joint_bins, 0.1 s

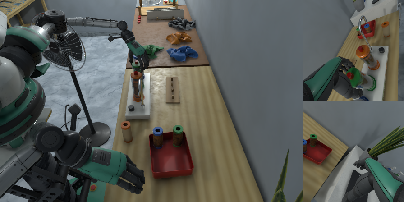R joints 73 80 -56 134 -112 80 -127, 421 -251 304, 0 0 -100, 100 0 0, 96, tips 15 -12 123, 21 106 124, 4 106 125, -13 107 122, -28 104 102. L joints 74 94 -80 91 120 -57 -56, 424 478 184, -2 1 -100, -74 67 2, 68, tips 15 -5 125, 21 -88 126, 4 -88 125, -13 -89 122, -27 -89 109. Torso joints 312. Base. Camera 532 -521 806, -3 75 -66, 100 0 -4

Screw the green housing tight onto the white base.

128 128 128 128 128 128 128 255 128 128 128 128 128 128 128 128 128 128 128 128 128 128 128 122 135 131 143 100 143 179 181 128 128 128 128 128 128 128 128 128 128 128 128 128 128 128 128 128 128 128
